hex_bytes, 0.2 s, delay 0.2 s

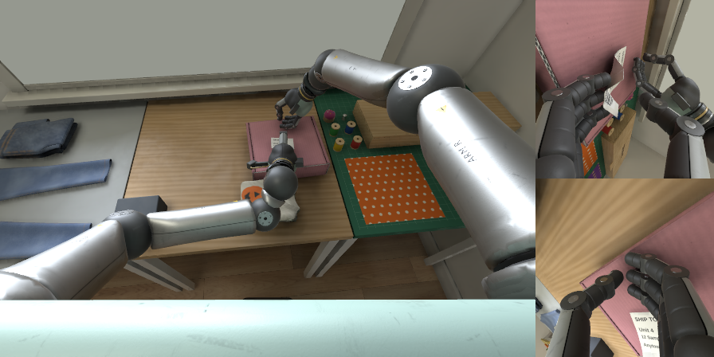R 55 614 644, -41 89 20, 80 46 -39, 2, tips 0 -11 145, 23 9 147, 0 9 147, -23 9 147. L 50 574 479, 10 51 86, -5 -86 51, 41, tips 0 27 145, 23 -25 147, 0 -32 146, -23 -25 147. Base. Head 0 57. Camera 703, 0 84 54, 100 0 0

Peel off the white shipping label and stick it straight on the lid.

800800800800800800F998008008008008008008008008008008008008DD82172882A7D9856A7780080080080080080080080E80C800800800800800800800800
